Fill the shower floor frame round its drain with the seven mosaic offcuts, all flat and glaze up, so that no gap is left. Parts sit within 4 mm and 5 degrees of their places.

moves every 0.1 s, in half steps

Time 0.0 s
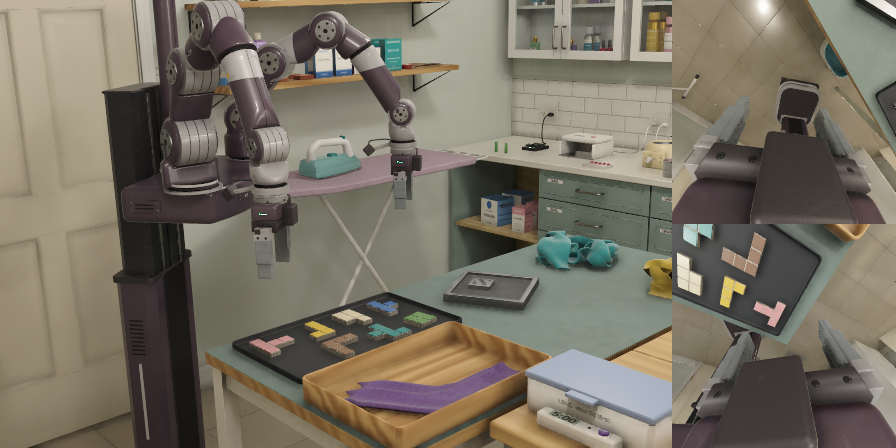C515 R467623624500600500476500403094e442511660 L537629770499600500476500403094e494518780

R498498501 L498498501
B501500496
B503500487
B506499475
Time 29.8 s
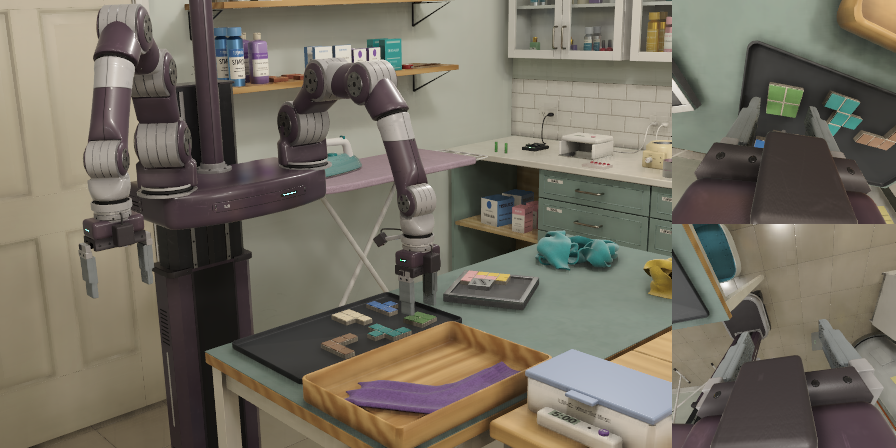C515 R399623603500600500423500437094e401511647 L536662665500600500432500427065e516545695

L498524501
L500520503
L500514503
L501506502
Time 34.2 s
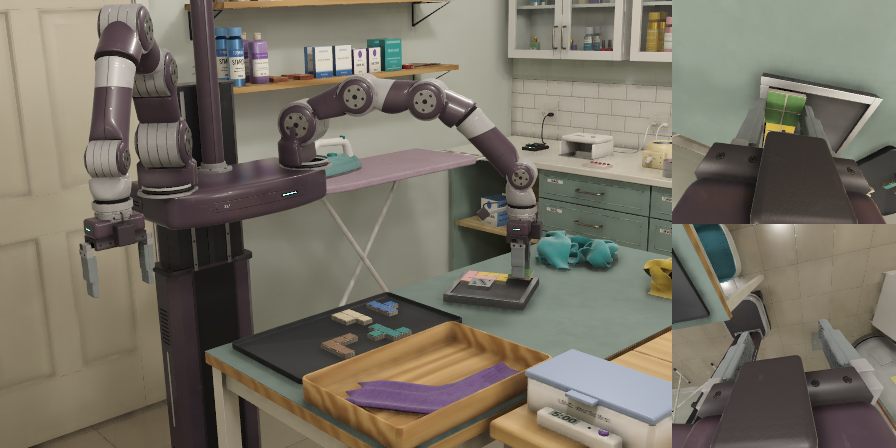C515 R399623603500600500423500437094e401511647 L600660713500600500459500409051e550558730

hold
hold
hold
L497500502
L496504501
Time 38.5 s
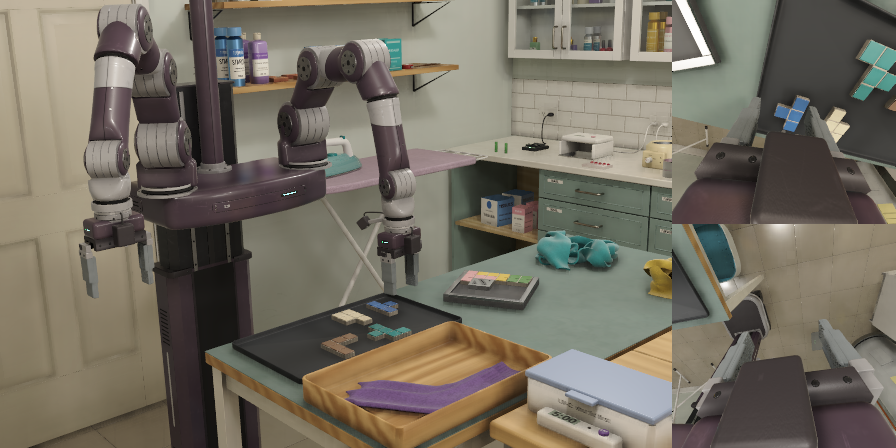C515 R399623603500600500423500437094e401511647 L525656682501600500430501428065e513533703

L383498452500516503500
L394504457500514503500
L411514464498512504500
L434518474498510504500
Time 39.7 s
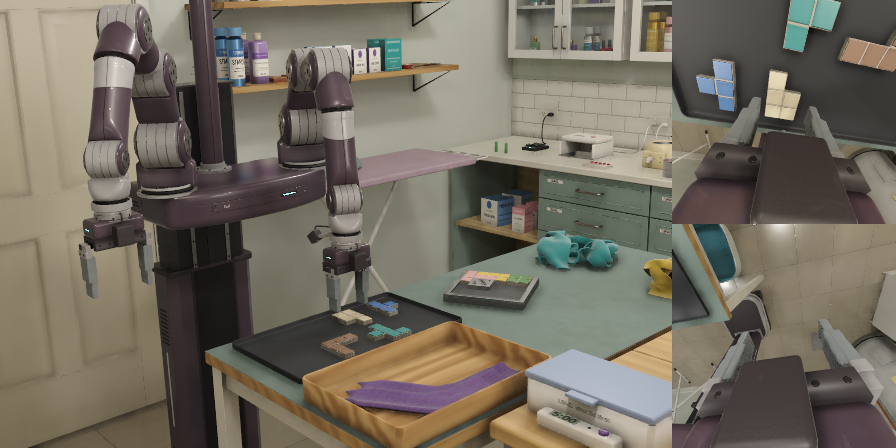C515 R399623603500600500423500437094e401511647 L499660671500600500423500437065e494536692

hold
hold
hold
L501506504
L501516504
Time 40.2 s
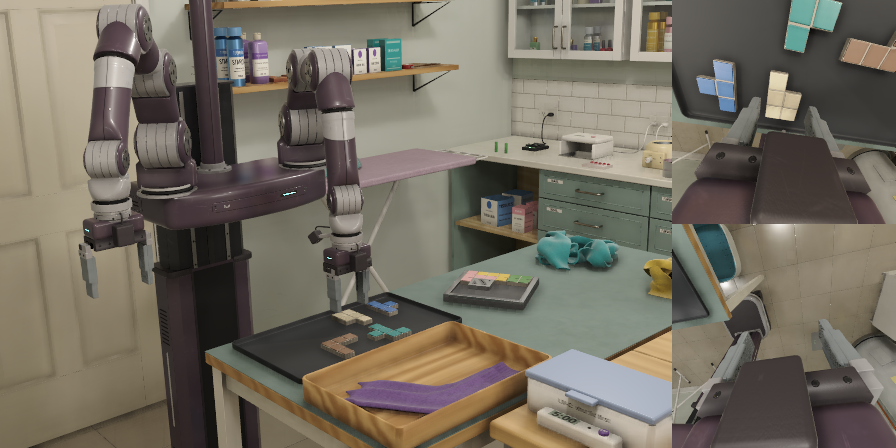C515 R399623603500600500423500437094e401511647 L500661671500600500423500437065e494537692

L501522504
L502522503
L501518504
L500512503
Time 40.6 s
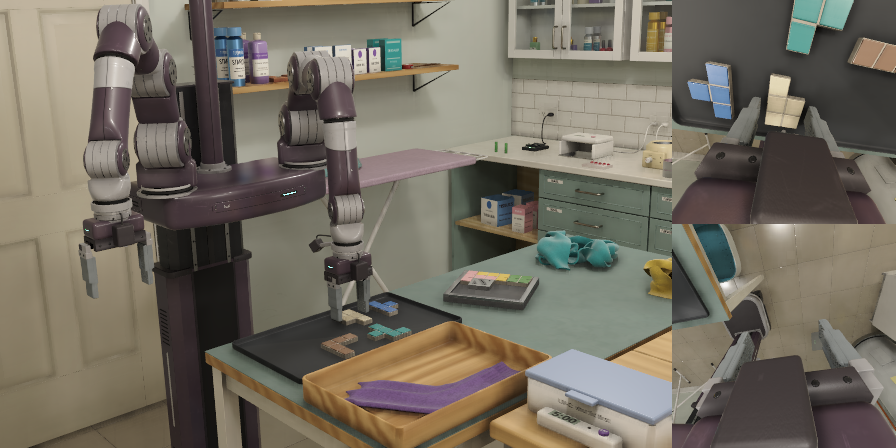C515 R399623603500600500423500437094e401511647 L500666672500600500423500437065e495541690

hold
hold
hold
L501500502500500500460
L501500502500500500460
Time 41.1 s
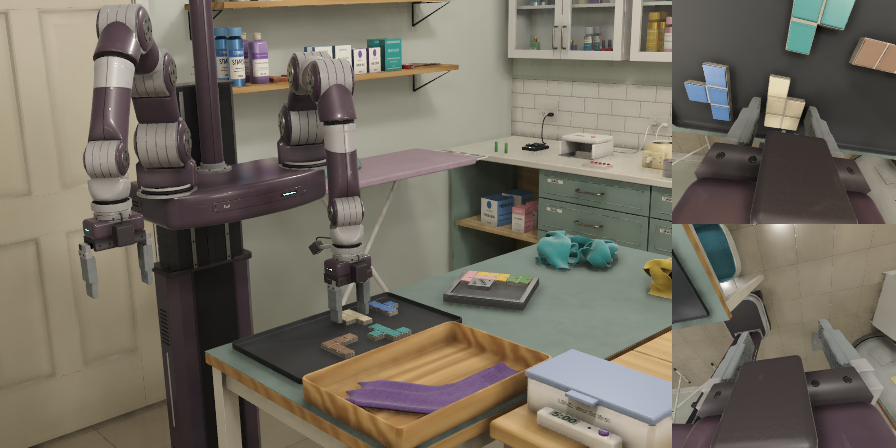C515 R399623603500600500423500437094e401511647 L500667672500600500423500437056e495542690

L500498503500500500460
L500498503500500500490
L500490503500500500490
L500474503500500500490
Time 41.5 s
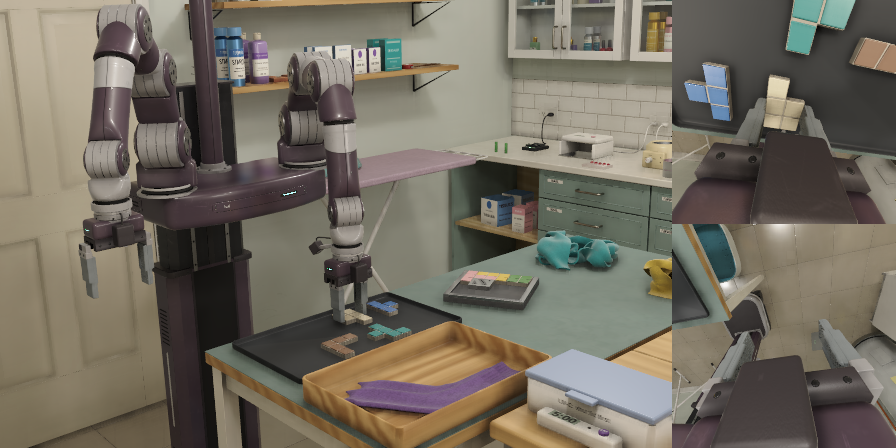C515 R399623603500600500423500437094e401511647 L500666672500600500423500437051e495542690

L506462505500496500500
L518456511500486500500
L533460518500472500500
L551468525500456500500
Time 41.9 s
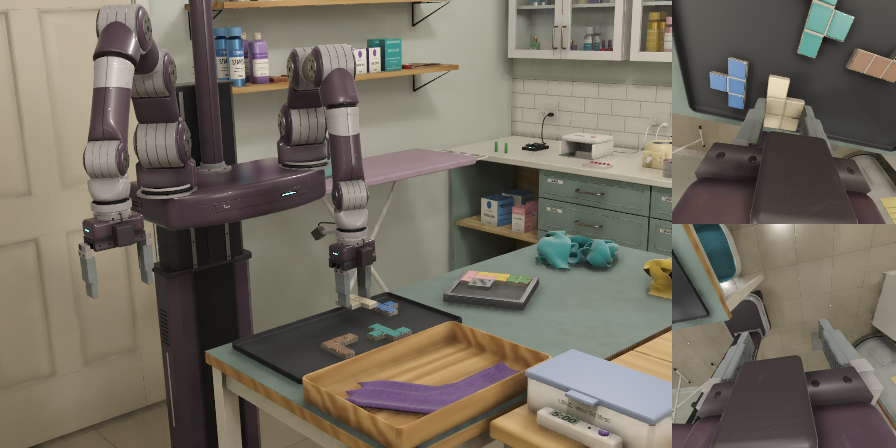C515 R399623603500600500423500437094e401511647 L504658673500600500430500429051e497534695

L567480533500440500500
L580492538500430500500
L587498540500426500500
L588498542500422500500
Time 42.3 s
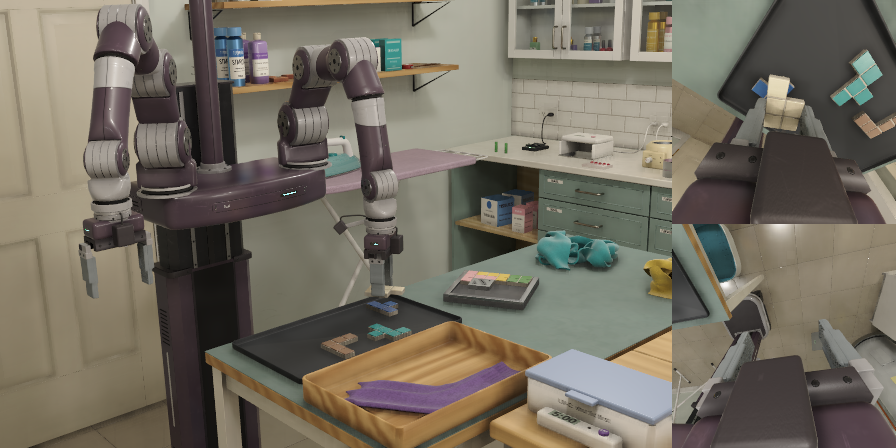C515 R399623603500600500423500437094e401511647 L520655680499600500474499404051e508532701

L586498543502422499500
L588498542502422499500
L588500542500422497500
L589500544500422497500
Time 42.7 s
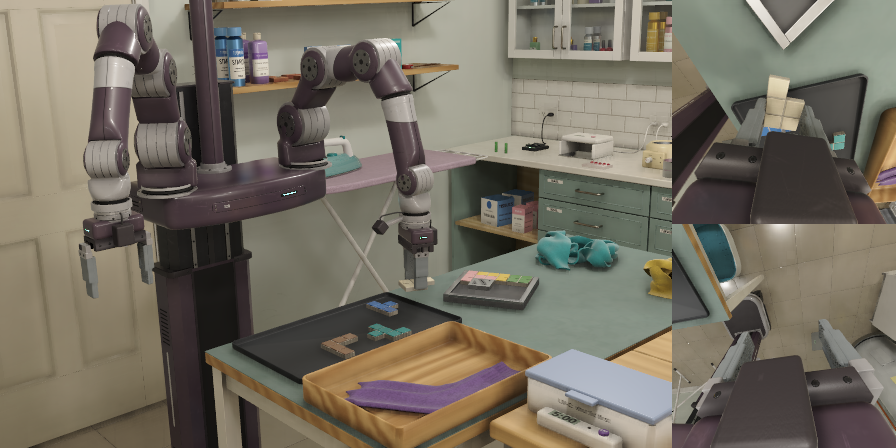C515 R399623603500600500423500437094e401511647 L539655689499600500533500405051e521534709

L589498544499422498500
L588498542499422498500
L581504539502428499500
L567512533502440499500
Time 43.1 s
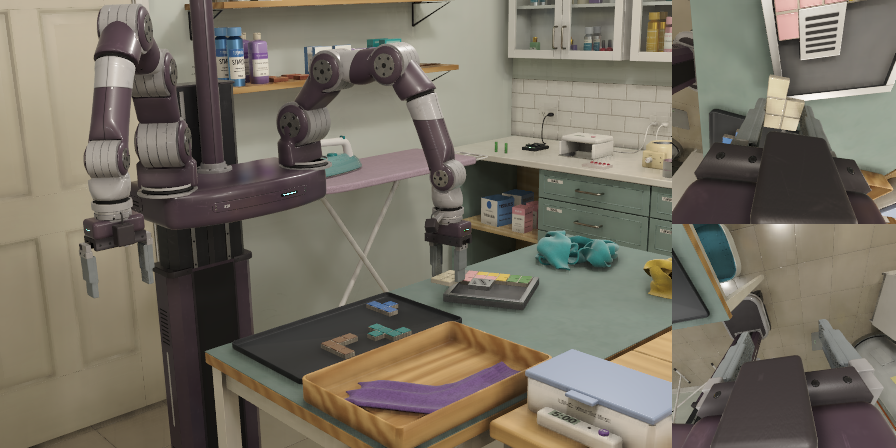C515 R399623603500600500423500437094e401511647 L558656697499600500579500438051e531537717

L551516525500456497500
L532518516499472498500
L516512508499484498500
L505506504
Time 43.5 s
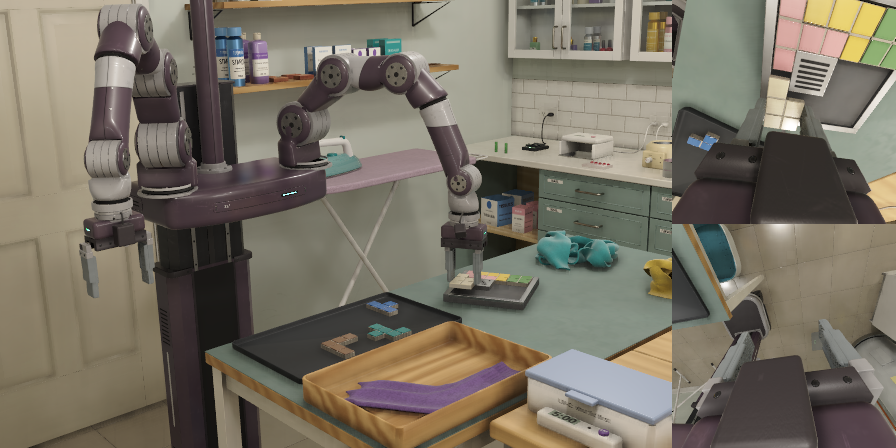C515 R399623603500600500423500437094e401511647 L566659701500600499591500459051e536542719

hold
hold
hold
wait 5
L498502504
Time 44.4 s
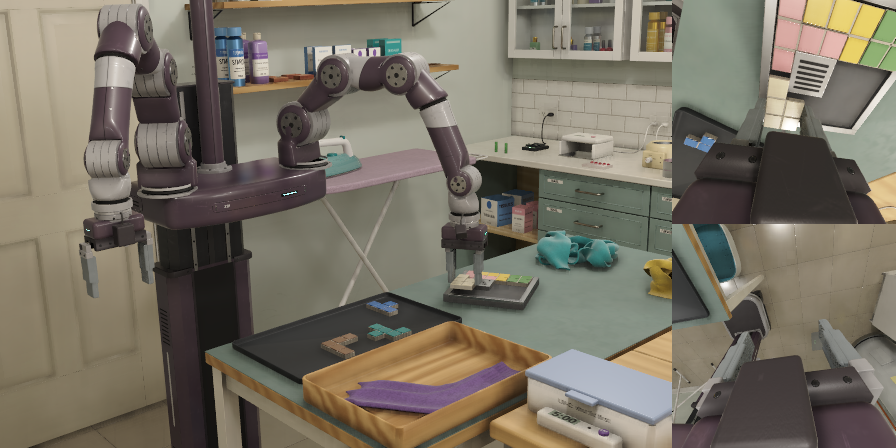C515 R399623603500600500423500437094e401511647 L566660701500600499591500459051e536542719

L498506504
L498508504
L500506503
L502504503
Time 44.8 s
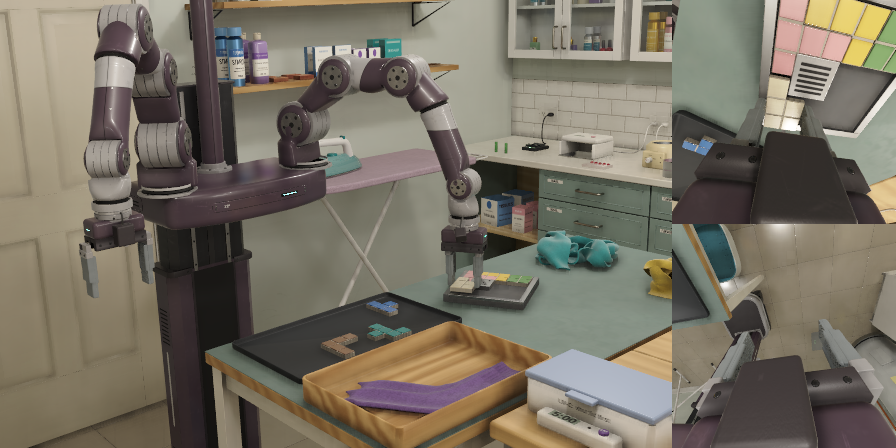C515 R399623603500600500423500437094e401511647 L566662701500600500591500459051e536543719

L502504503
L501504502
L500504503
L498506501
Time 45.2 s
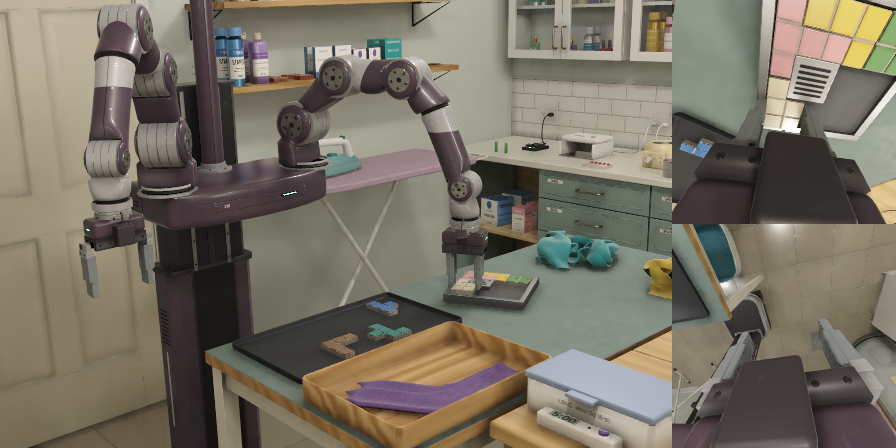C515 R399623603500600500423500437094e401511647 L566663702500600499591500459051e537544719

L498506501
L498506501
hold
L498498501
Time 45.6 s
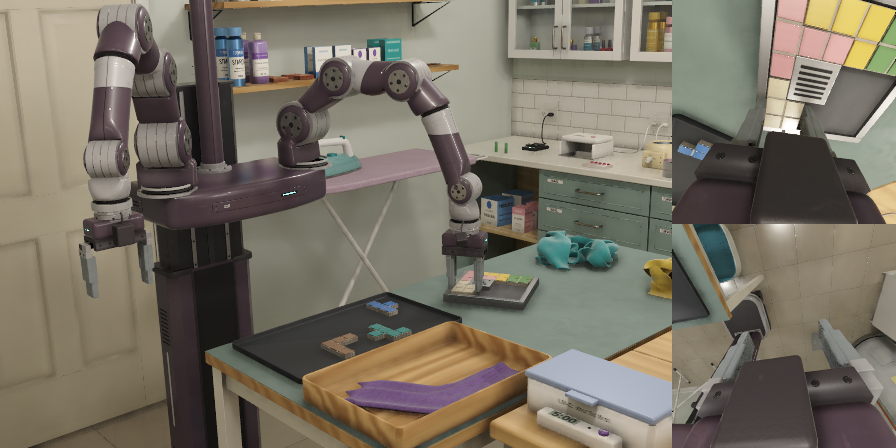C515 R399623603500600500423500437094e401511647 L566664702500600500591500459051e537545719

hold
hold
L498498501500500500500
hold
hold
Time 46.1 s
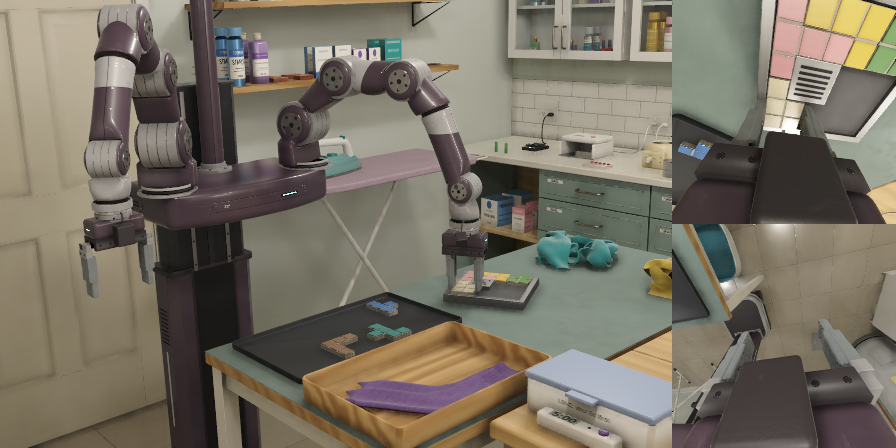C515 R399623603500600500423500437094e401511647 L566664702500600500591500459051e537545719

L498498501500500500514
L498498501500500500508
hold
L500488503
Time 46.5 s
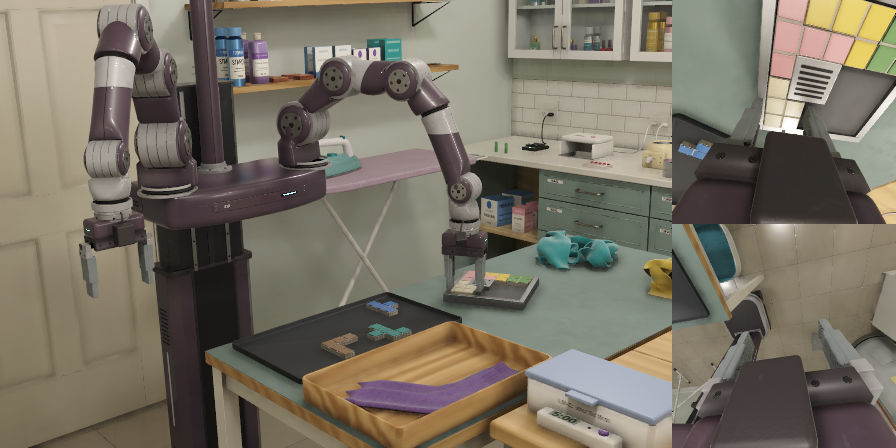C515 R399623603500600500423500437094e401511647 L566664701500600500591500459059e537545719

L498476501
L489466498500504500500
L475462493500508500500
L454474489500514500500
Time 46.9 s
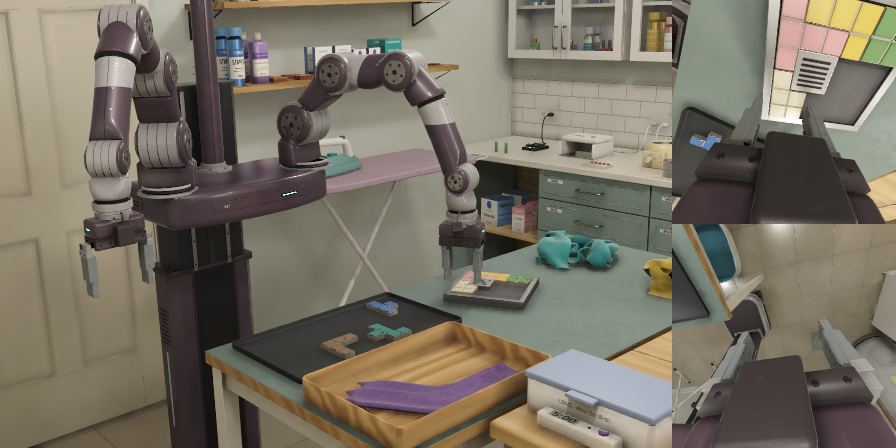C515 R399623603500600500423500437094e401511647 L564657701501600500590499457059e534539719

L435490483500518500500
L419498475500524500500
L407498472500530503500
L401498471500532503500
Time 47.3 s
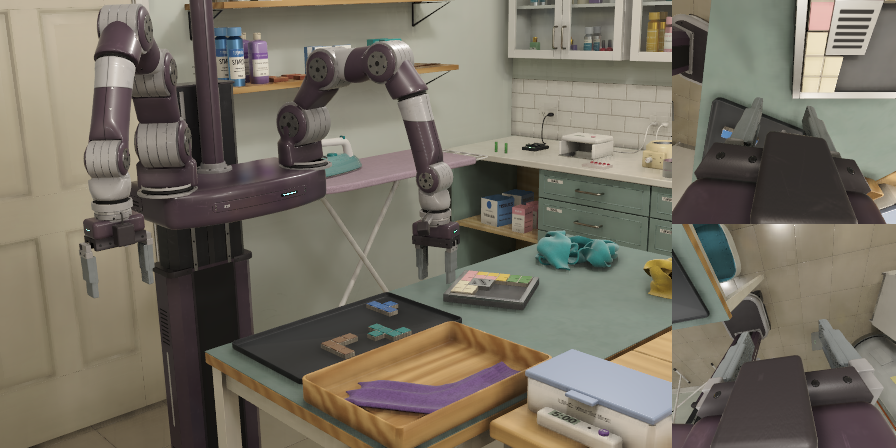C515 R399623603500600500423500437094e401511647 L547656696501600500581499441059e525534713

L399500470500530500500
L409508475500526500500
L429514481500522503500
L449518485500516503500
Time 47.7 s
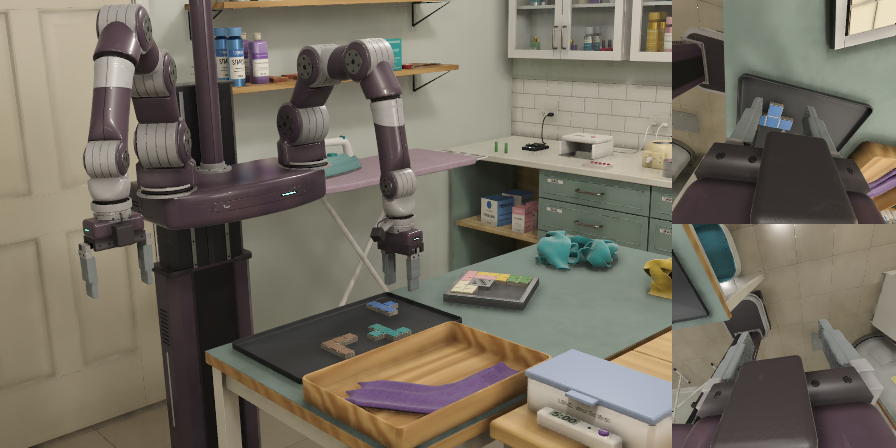C515 R399623603500600500423500437094e401511647 L528658690501600500567500426059e515533706

L467518492500510503500
L483512497498506501500
hold
hold
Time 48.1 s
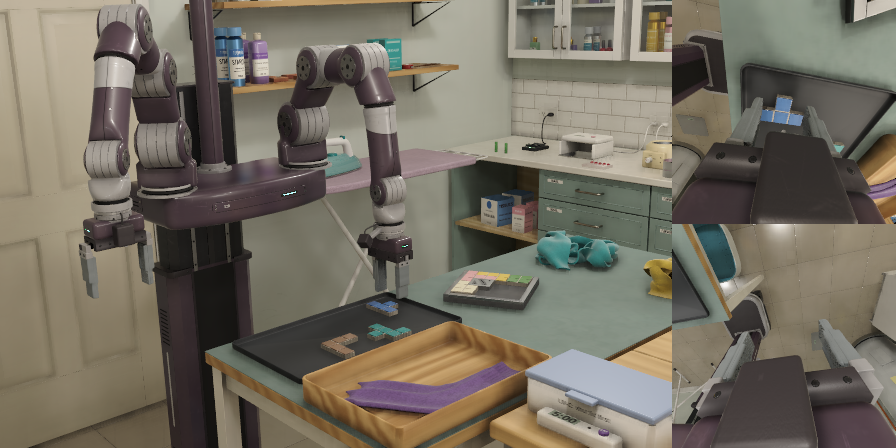C515 R399623603500600500423500437094e401511647 L523660689500600500563500422059e513535703

hold
hold
L501508502500500500481
L501518502
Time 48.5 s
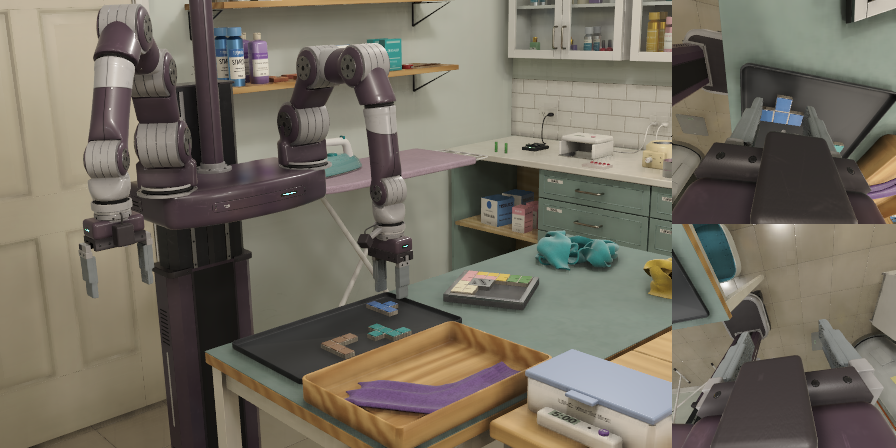C515 R399623603500600500423500437094e401511647 L523661689500600500563500423050e513536703

L500522500
L500522500
L500518503
L500512503
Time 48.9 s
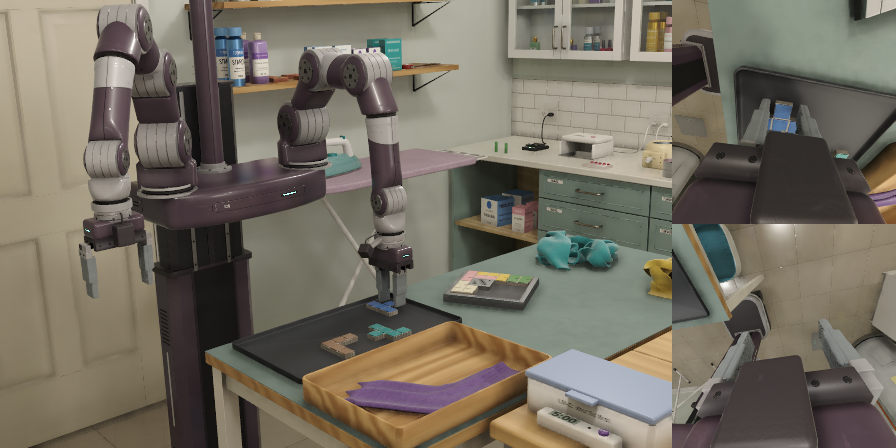C515 R399623603500600500423500437094e401511647 L523666688500600500563500423040e514540701

L500506503
hold
hold
hold
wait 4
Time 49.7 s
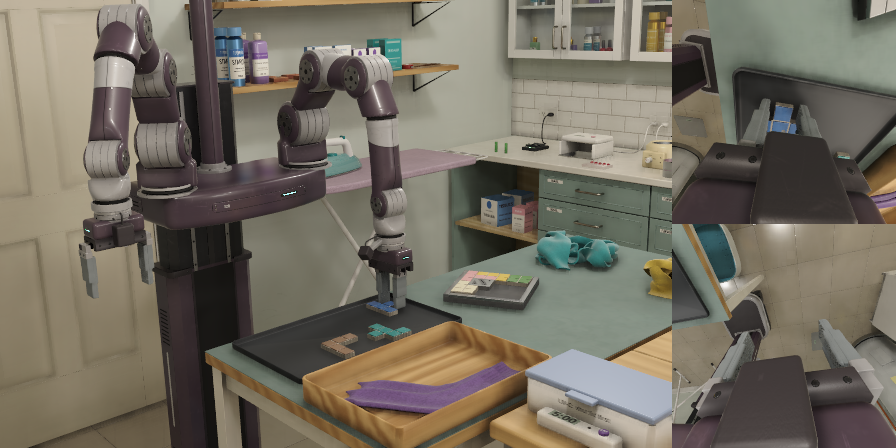C515 R399623603500600500423500437094e401511647 L523667689500600500563500423040e514541701

L501498504500500500460
hold
hold
hold
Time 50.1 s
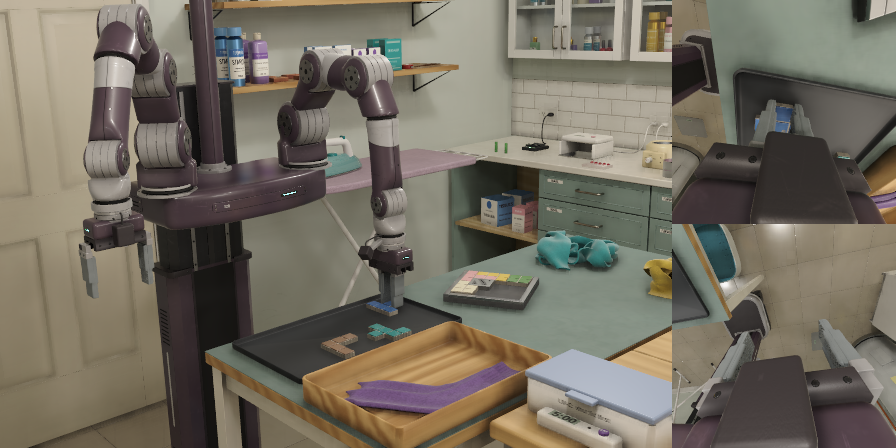C515 R399623603500600500423500437094e401511647 L523667689500600500563500423024e515541701

L498490501
L498474501
L505462504500506500500
L514458505500514500500
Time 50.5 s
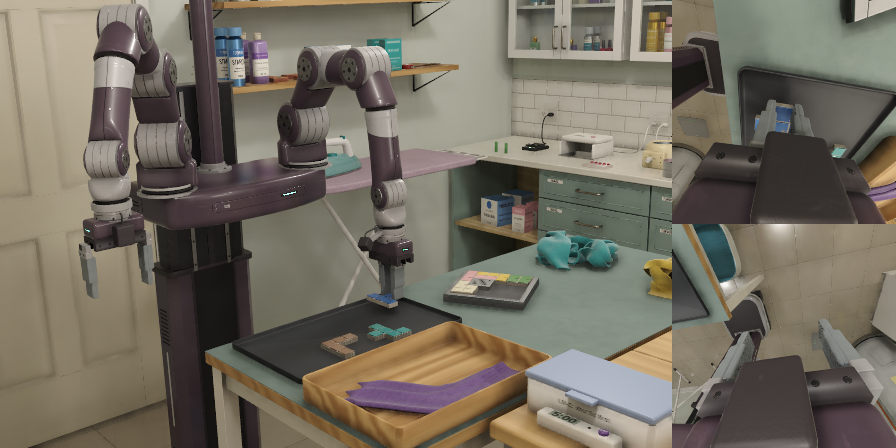C515 R399623603500600500423500437094e401511647 L524661689501600500561500420024e514537703

L526460505500528500500
L540468508501544502500
L553480511501558502500
L561492512502570499500
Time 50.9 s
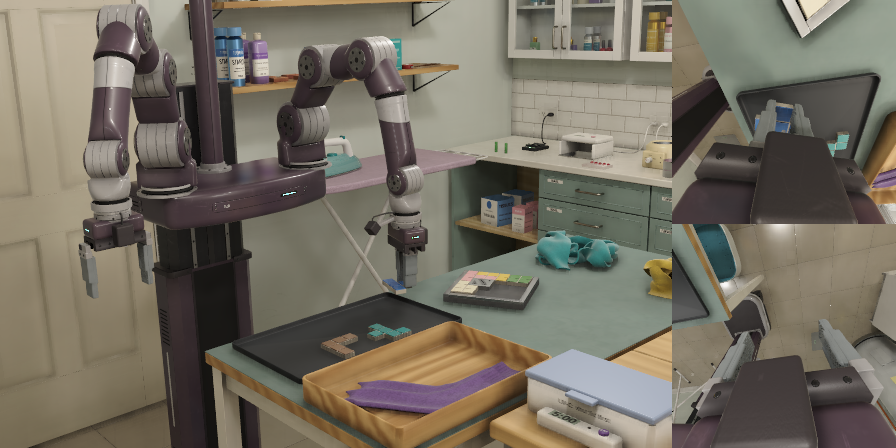C515 R399623603500600500423500437094e401511646 L534655690499600500528500404024e517532708

L567498513500578497500
L568498512499578498500
L567498513502578499500
L568498515502580499500
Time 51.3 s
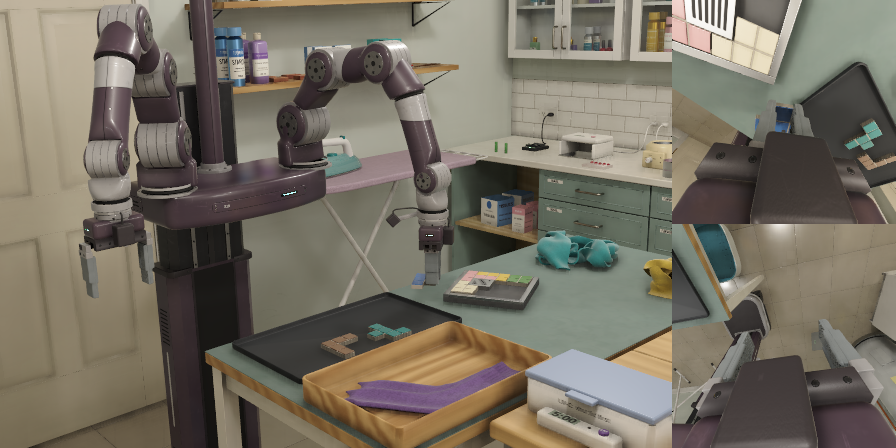C515 R399623603500600500423500437094e401511647 L548655692499600500468500405024e525535712

L567498513500578497500
L568498512500578497500
L568500512500580497500
L567500513502580499500
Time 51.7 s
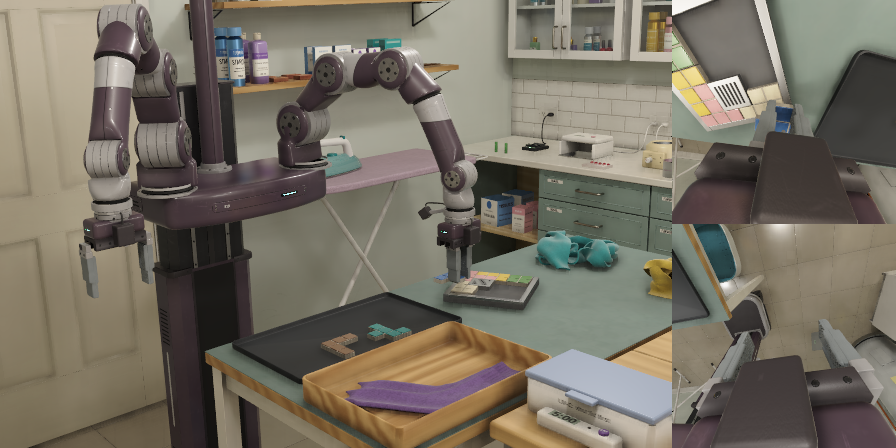C515 R399623603500600500423500437094e401511647 L563655694500600500420499440024e532539715

L567498513502578499500
L568498512500578497500
L567498513499580498500
L567498513500580500500
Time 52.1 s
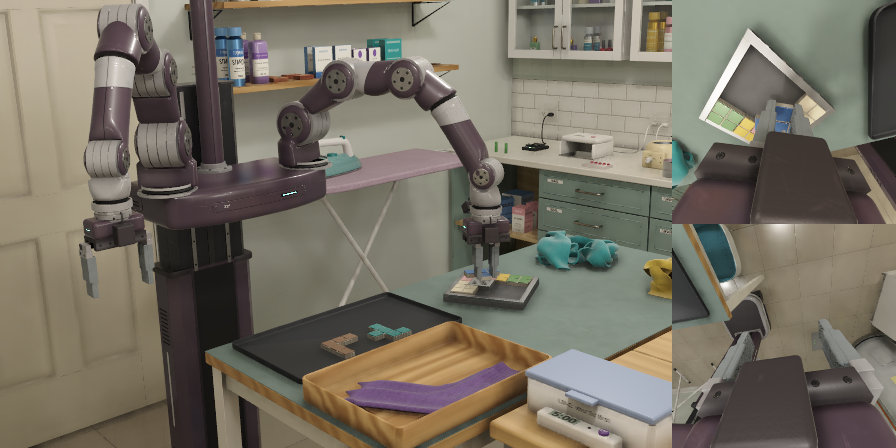C515 R399623603500600500423500437094e401511647 L579655697499600499400499496024e539544719

L561504512502570499500
L552512509500558497500
L536516505500544497500
L522518503500530497500
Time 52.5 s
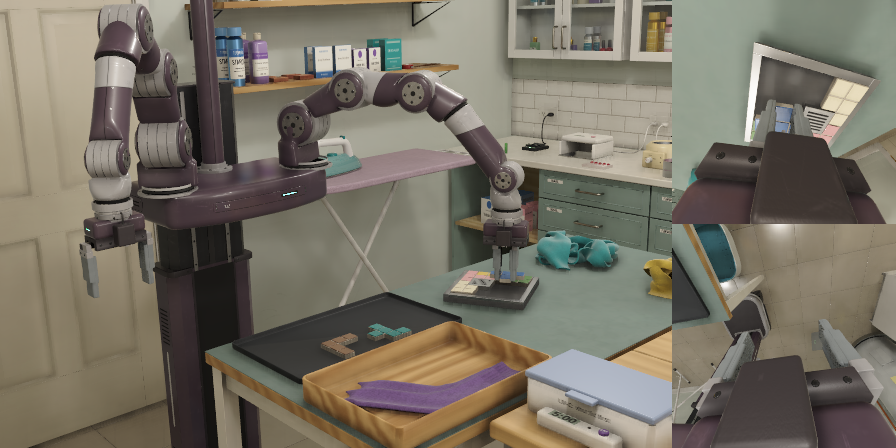C515 R399623603500600500423500437094e401511647 L589658698499600500407499536024e544552720

L511514504499516498500
hold
hold
hold
hold
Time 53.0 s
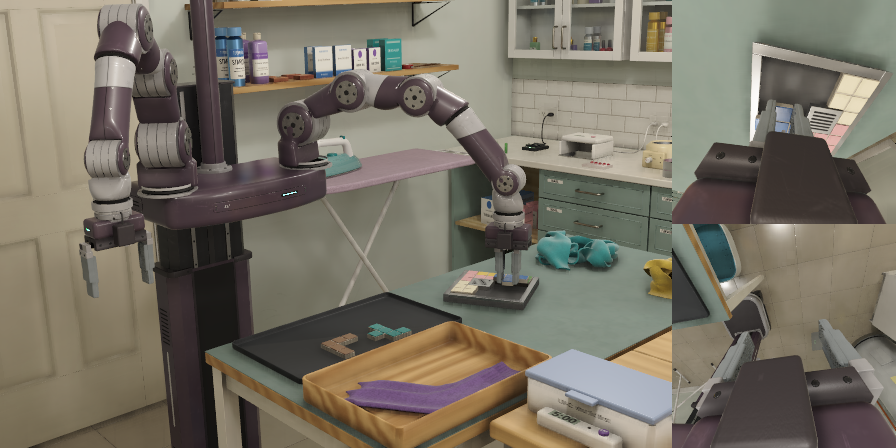C515 R399623603500600500423500437094e401511647 L590660698500600500408500540024e545554721

hold
L499498498
hold
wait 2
L497498500
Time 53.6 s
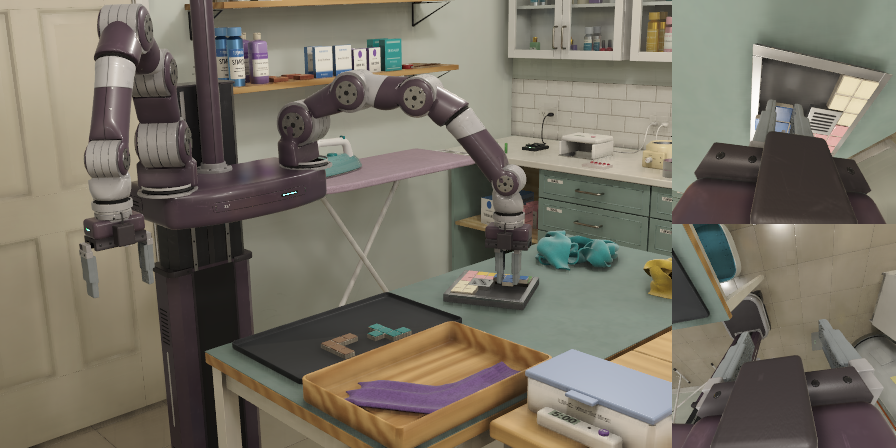C515 R399623603500600500423500437094e401511647 L590660698500600500408500540024e545555721

L496502498
L499506498
L500506500
L498506501
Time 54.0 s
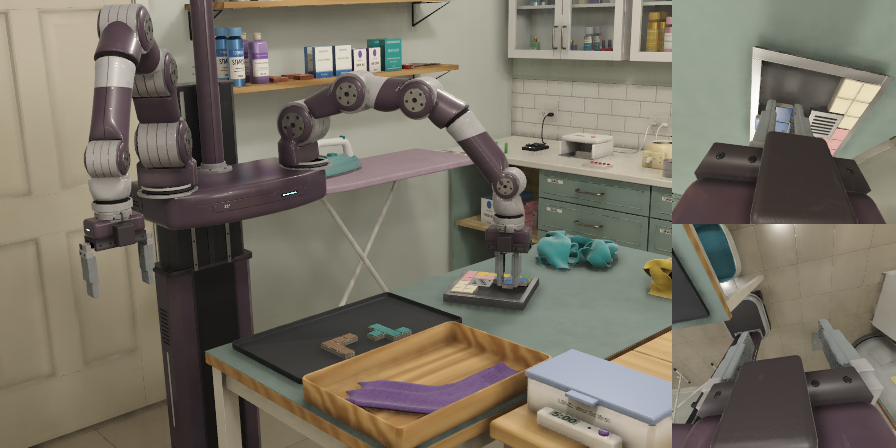C515 R399623603500600500423500437094e401511647 L590661697500600500408500540024e545556720

L495504504
L495504504
L497504502
L498506501
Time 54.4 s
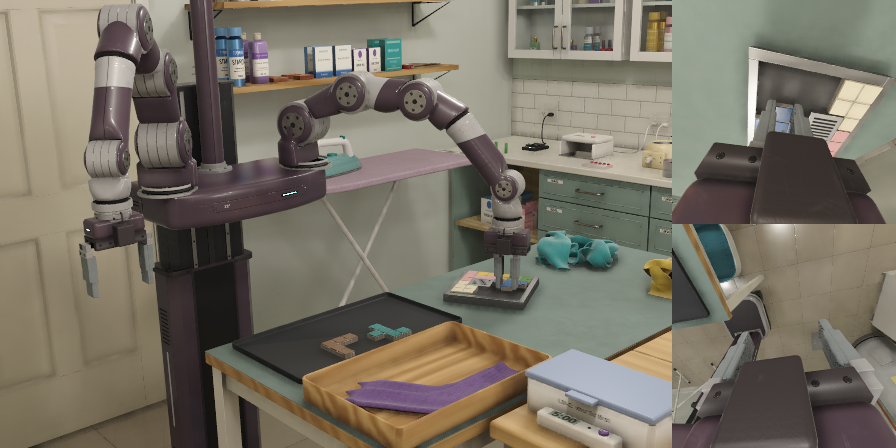C515 R399623603500600500423500437094e401511647 L589663698500600500408500540024e545557720

L502504503
L502504503
L500504503
L500504503
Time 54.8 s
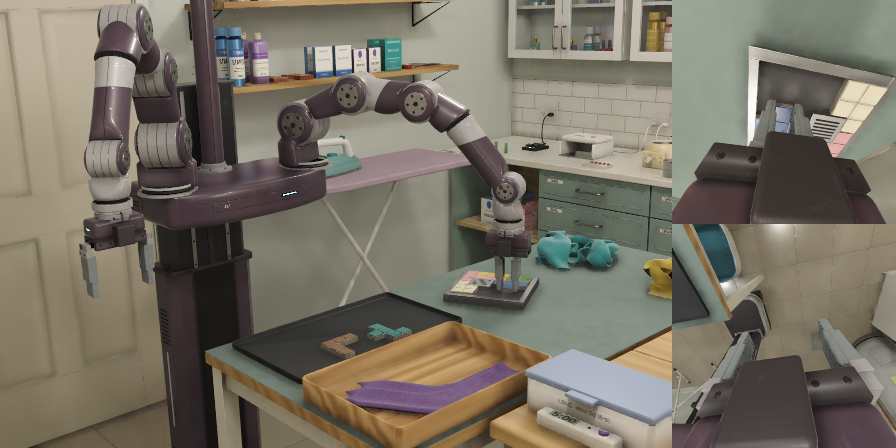C515 R399623603500600500423500437094e401511647 L590664698500600500408500540024e545558720

hold
L498498501
hold
hold
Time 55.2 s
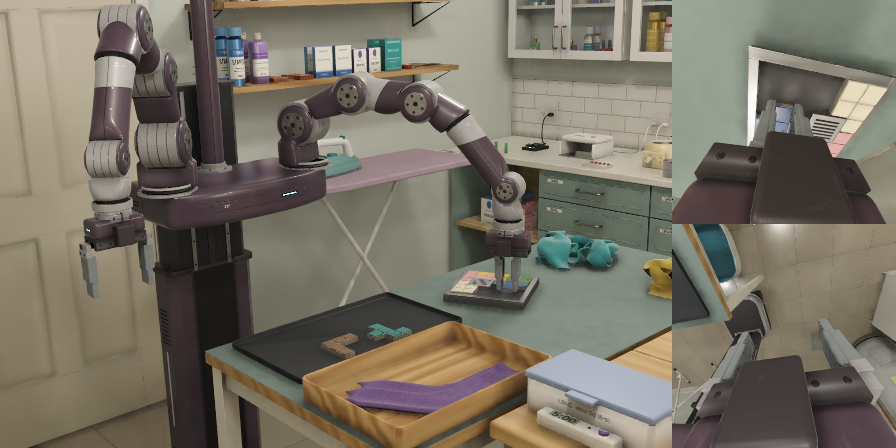C515 R399623603500600500423500437094e401511647 L590664698500600500408500540024e545558720

hold
L500498503
hold
L500498503500502500515
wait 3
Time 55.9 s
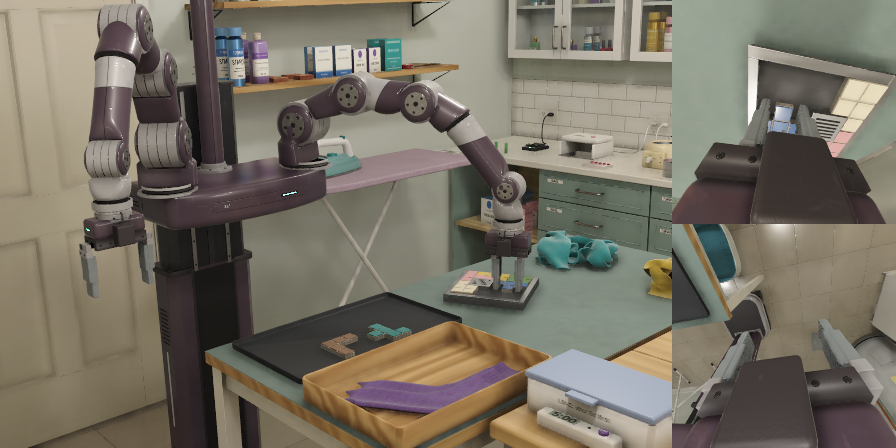C515 R399623603500600500423500437094e401511647 L590664698500600500409500541039e545558720

L498494501
L498482501
L493470498
L480462490500502500500
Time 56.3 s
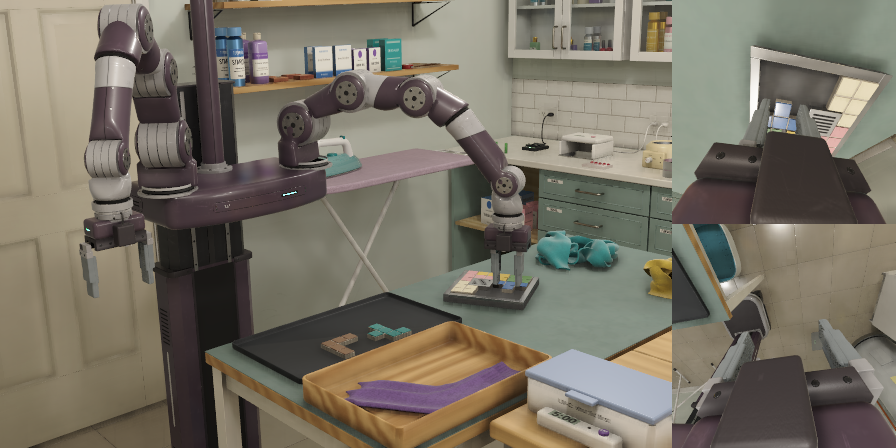C515 R399623603500600500423500437094e401511647 L589660697500600500409500541039e544555720

L462466478500504500500
L439480465500508500500
L422492451500512500500
L404498441500514500500
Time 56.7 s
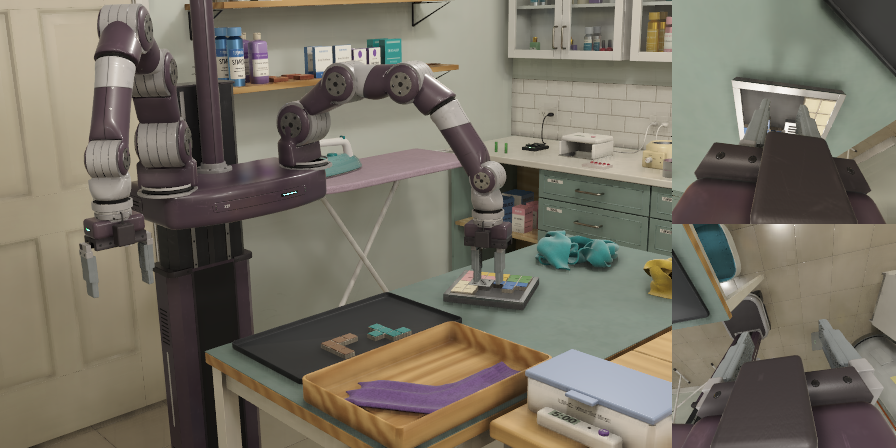C515 R399623603500600500423500437094e401511647 L574656689501600500412501547039e538546715

L393500435501516502500
L390498435500516503500
L391498434498516501500
L390500432498516501500
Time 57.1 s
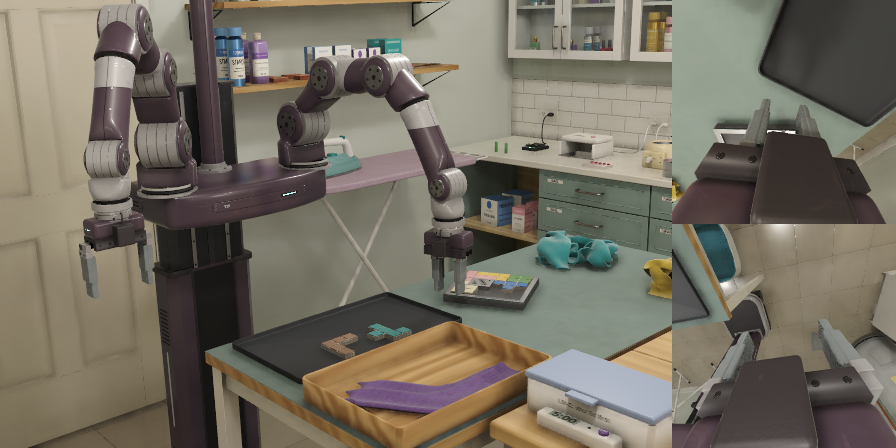C515 R399623603500600500423500437094e401511647 L550656674501600500418501558039e525541704

L389500433500516503500
L389498433500516503500
L389498433498516501500
L390500432498516501500
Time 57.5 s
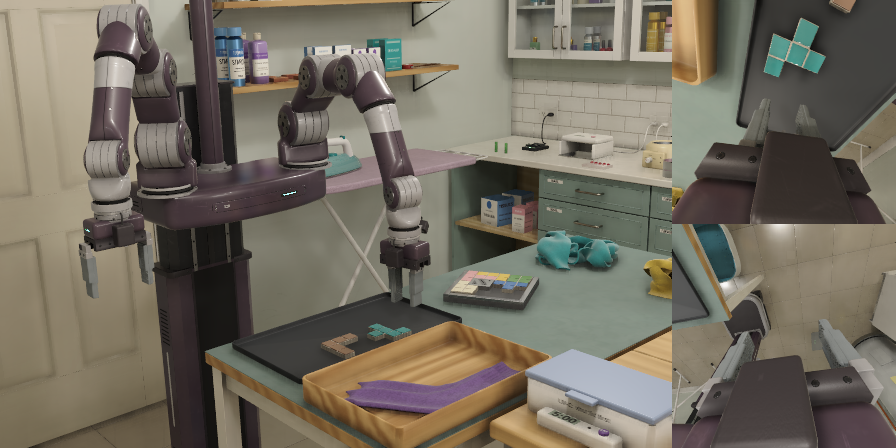C515 R399623603500600500423500437094e401511647 L526656659501600500426501567039e510540694

L391500434500516503500
L391498434500516503500
L394502437498514501500
L411510446497512502500
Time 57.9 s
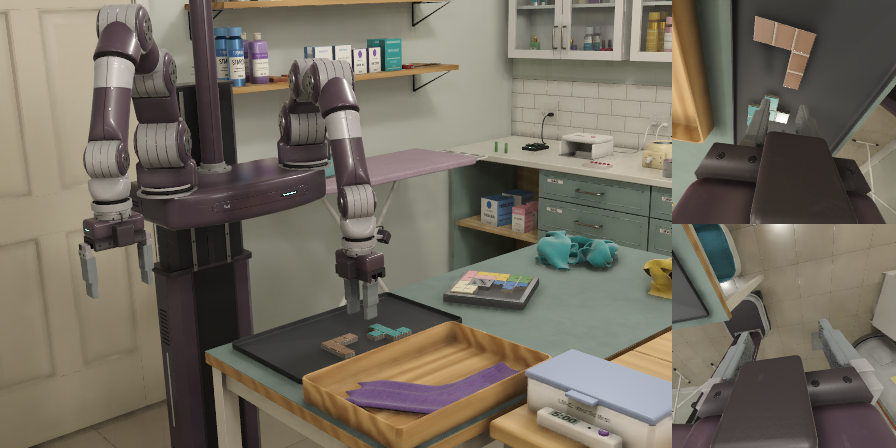C515 R399623603500600500423500437094e401511647 L503657645501600501434500575039e495542686

L433516460498510504500
L457518475498506501500
L475516486498504501500
hold
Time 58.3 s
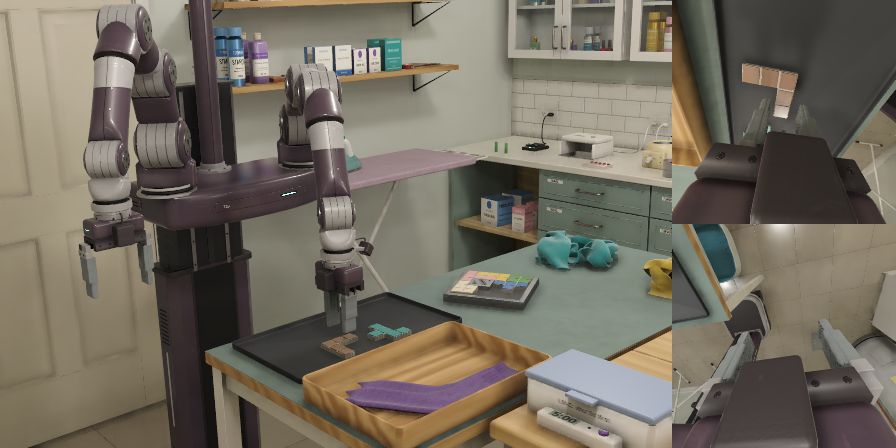C515 R399623603500600500423500437094e401511647 L495660640500600500437500578039e488548682

L497500500
hold
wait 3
L502498503
hold
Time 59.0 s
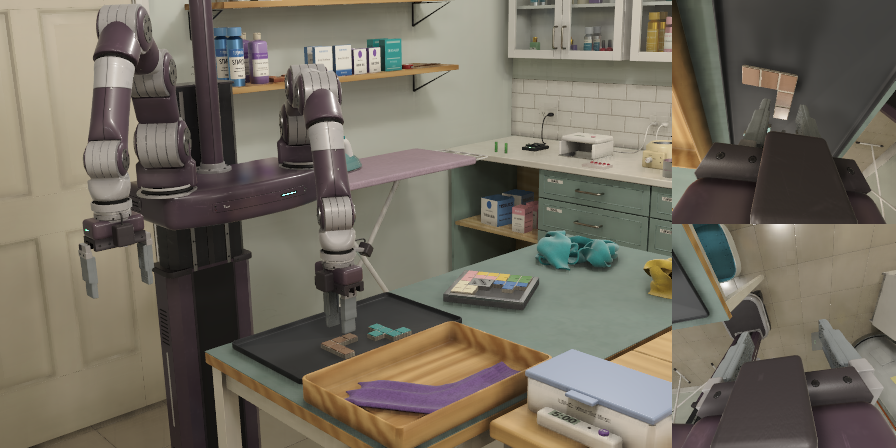C515 R399623603500600500423500437094e401511647 L495660640500600500437500578039e488548682

L501498504
hold
hold
L500508503
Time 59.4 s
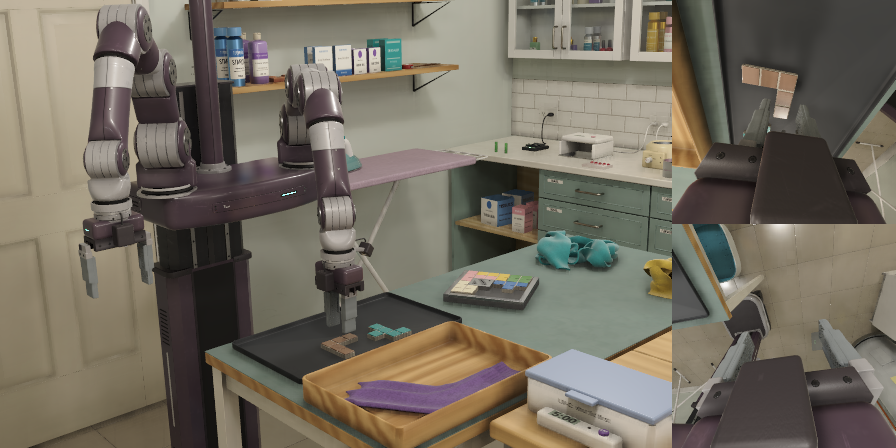C515 R399623603500600500423500437094e401511647 L495660640500600500437500578039e488548682

L500518503
L500522503
L500522503
L500518503
